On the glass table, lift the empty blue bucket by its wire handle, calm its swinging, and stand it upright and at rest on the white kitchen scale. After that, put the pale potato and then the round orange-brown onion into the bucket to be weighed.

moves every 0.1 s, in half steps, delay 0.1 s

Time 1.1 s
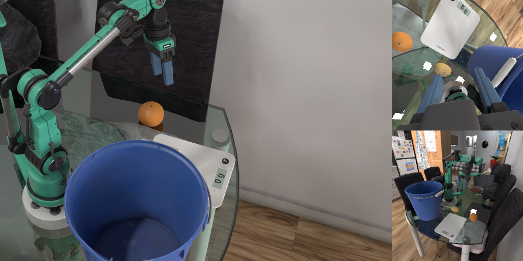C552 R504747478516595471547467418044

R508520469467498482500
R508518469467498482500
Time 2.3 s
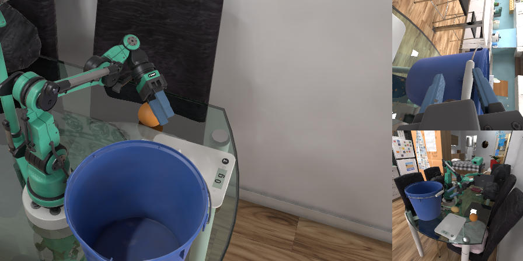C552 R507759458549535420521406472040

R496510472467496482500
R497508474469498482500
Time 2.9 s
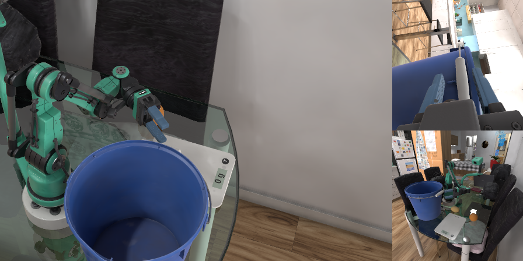C552 R506761450555502416505400501040

hold
R500500498
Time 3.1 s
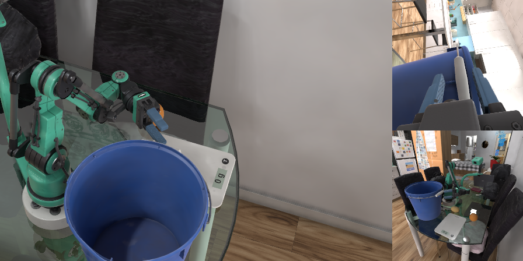C552 R506761449555496417502400506040

R500500500498500500500
hold
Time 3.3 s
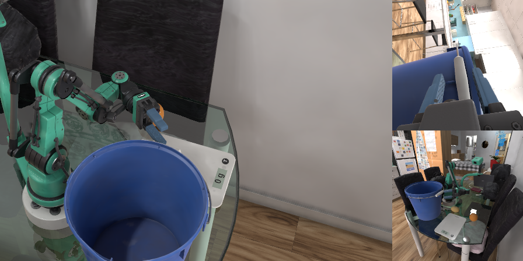C552 R506761449555496417502400506040

R500500500500500500500
hold
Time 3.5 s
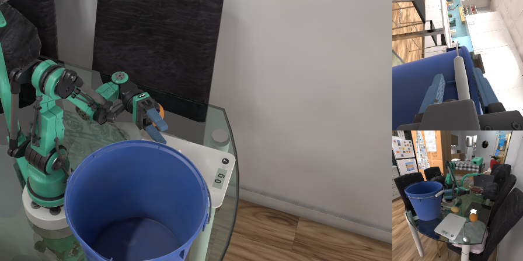C552 R506761449555495417502400507040

hold
R499500496
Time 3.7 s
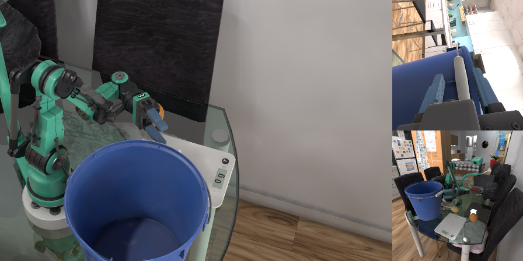C552 R506761449555495417502400507040

R496500488
R495498478
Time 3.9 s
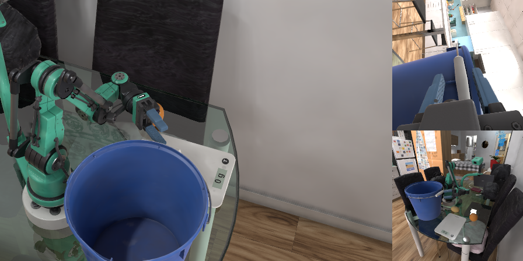C552 R505761448555495417502400507040

R492498473502502500500
R492492473506502499500
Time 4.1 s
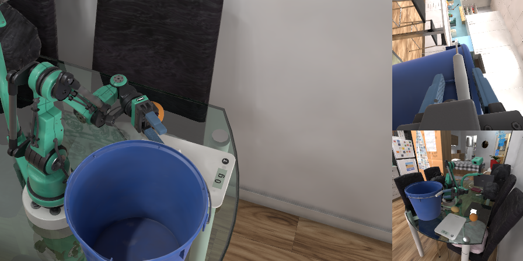C552 R505761445555495417502400507040

R495484480512500496500
R496476488517500494500
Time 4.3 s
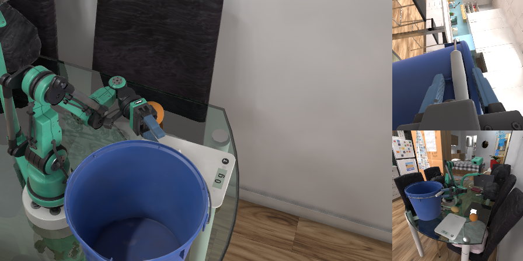C552 R504759443554498416501400504040

R497468494523500493500
R499462496527500492500
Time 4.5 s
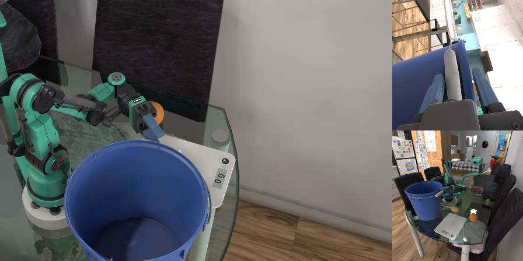C552 R504757442554503416499400496040

R499460496529502492500
R497458492529504492500
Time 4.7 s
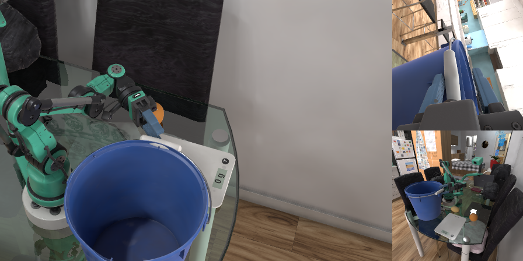C552 R504754441555508417497401488040

R496456488523508493486
R496454482516512498500
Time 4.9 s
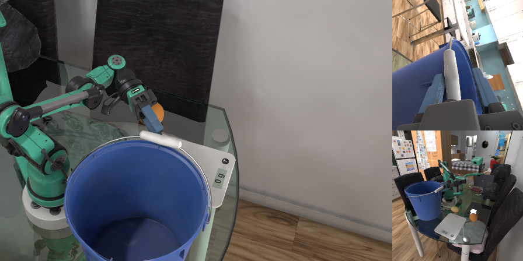C552 R503749441554516417494403477040

R495452476508516503500
R497450460503520506500
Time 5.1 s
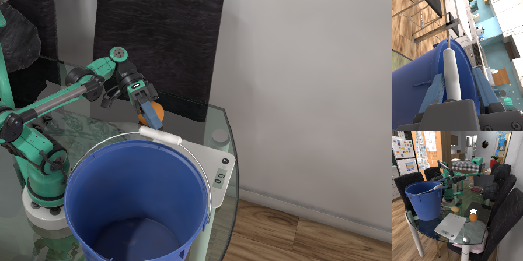C552 R503743438549522416491405470039

R498450442501526508500
R495450428501528508500
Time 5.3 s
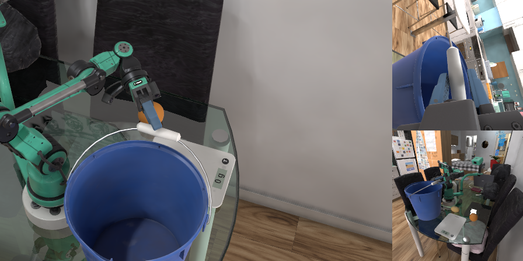C552 R503737433541524412491405470026

R487450419501526508500
R482456424501518506500
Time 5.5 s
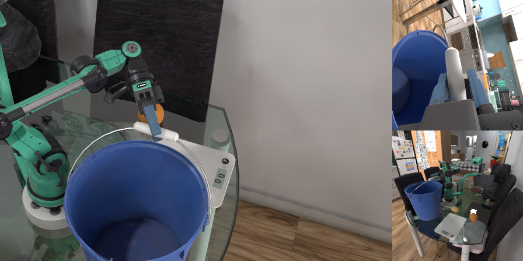C552 R502733427533526409491405470026

R479460430500510502500
R481472448
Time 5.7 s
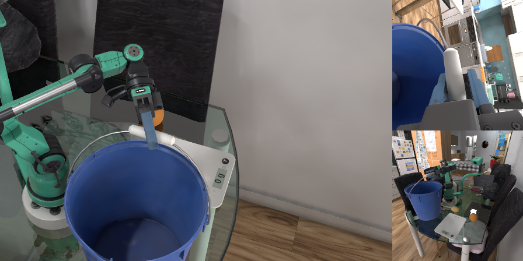C552 R500728418525527407491405470026

R488484467
R494492483
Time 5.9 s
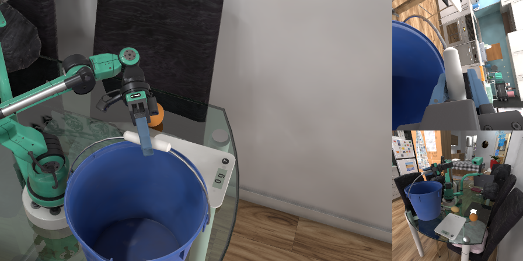C552 R498725412524527407491405470026

hold
hold
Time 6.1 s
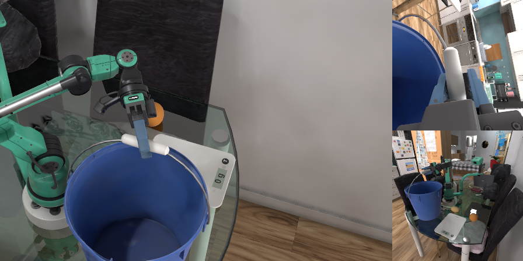C552 R497724410524527407491405470026

R500500500500500500474
hold
hold
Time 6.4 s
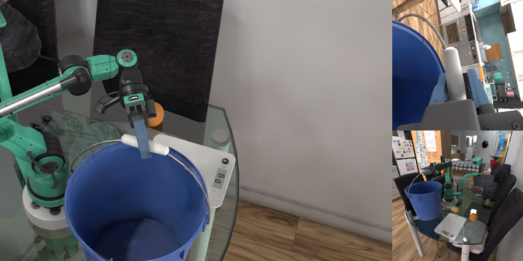C552 R497724410524527407491405470026

hold
hold
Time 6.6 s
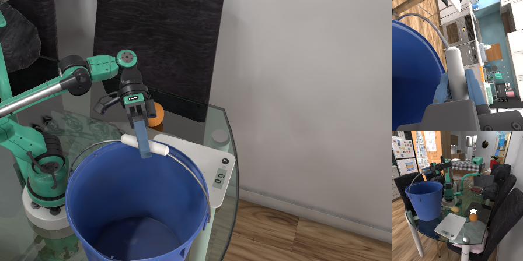C552 R497724410524527407491405470020

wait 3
R499492496502502500500
R497484490506502499500
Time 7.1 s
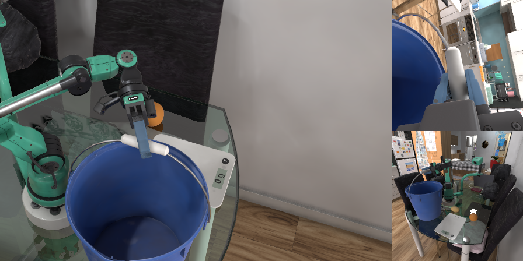C552 R497724410524527407491405470020

R496476484512500496500
R495470480517500494500
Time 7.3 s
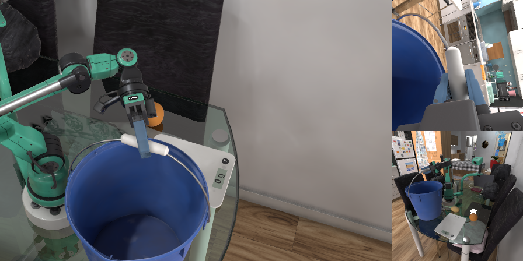C552 R497723409523530407490406467020

R495468478519500493500
R496468482520498495500
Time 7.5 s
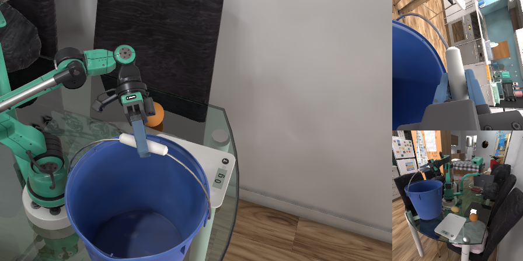C552 R496720407524535410488409461020

R499472494516496496500
R505478505510494497500
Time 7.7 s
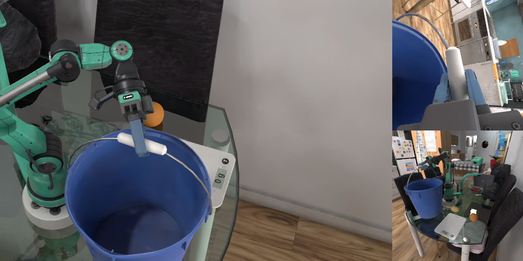C552 R496716405526542413487412454020

R513486519504490497500
R518494532502488500500
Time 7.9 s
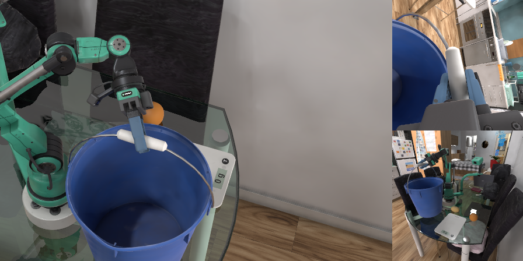C552 R496714405528545415487414450020

R524498541500484500500
R526500547500482500500
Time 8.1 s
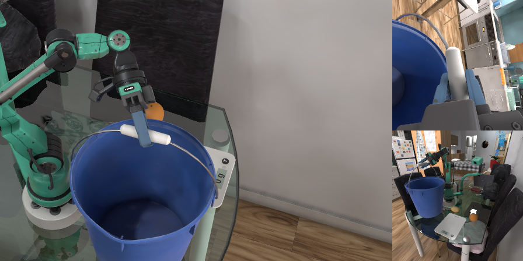C552 R498713409532546417489415449020

R529500553500480500500
R532498560500478500500
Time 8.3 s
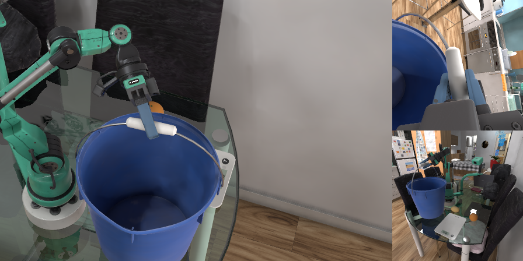C552 R501713414538546419492415448020

R535498566500476500500
R537500568500476500500
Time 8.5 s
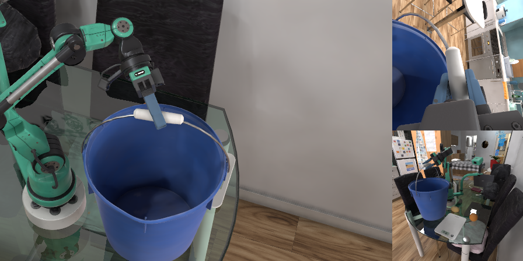C552 R504713420544546423497415447020

R539500567498474500500
R539500567498474500500
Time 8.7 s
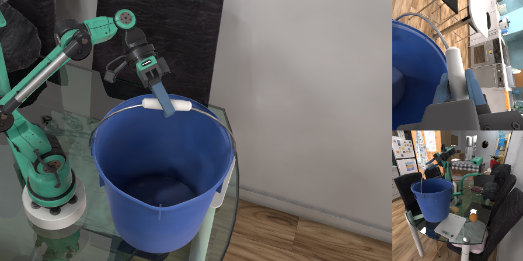C552 R508714427551546427502415447020

R535500566500476500500
R533500564500478500500
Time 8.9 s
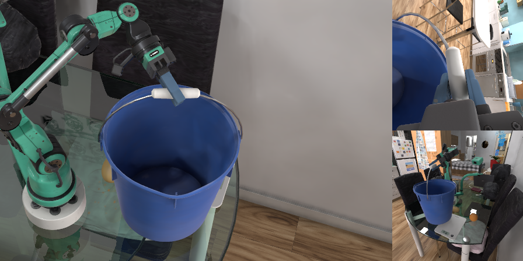C552 R513714435558546432507415448020

R530498557500480500500
R527500549500482500500
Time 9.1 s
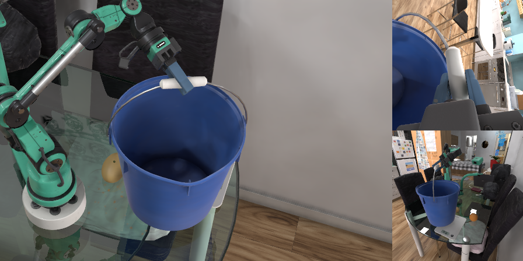C552 R516714442563546438511415449020

R524502541500484500500
R519502536500486500500
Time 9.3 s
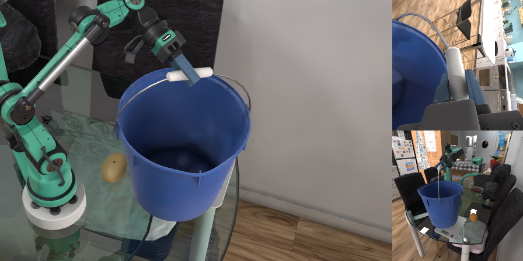C552 R519714447567546442515415449020

R514504528500488500500
R511504525500492500500
